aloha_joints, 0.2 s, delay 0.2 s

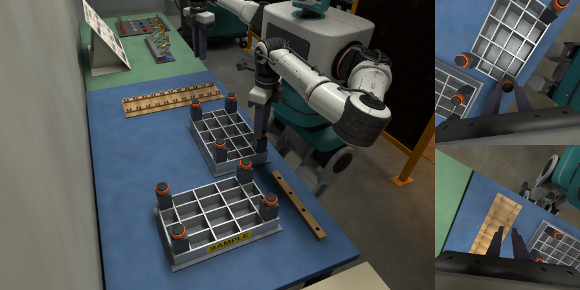R joints 125 80 -95 131 -65 108 -137, 288 -321 194, 1 1 -100, -20 98 1, 24. L joints 97 39 -83 132 102 -95 -145, 301 119 116, 0 -1 -100, -85 -52 0, 32. Torso joints 306. Base. Camera 777 705 687, -37 -67 -64, -87 48 0
[1.694, 0.678, -1.444, 2.302, 1.777, -1.652, -2.527, 0.25, 2.185, 1.402, -1.650, 2.294, -1.132, 1.879, -2.389, 0.19, 0.306, 0.000, 0.000, 0.000]

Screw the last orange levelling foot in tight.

[1.689, 0.678, -1.448, 2.305, 1.770, -1.651, -2.534, 0.47, 2.185, 1.403, -1.650, 2.293, -1.132, 1.880, -2.390, 0.19, 0.306, 0.000, 0.000, 0.000]
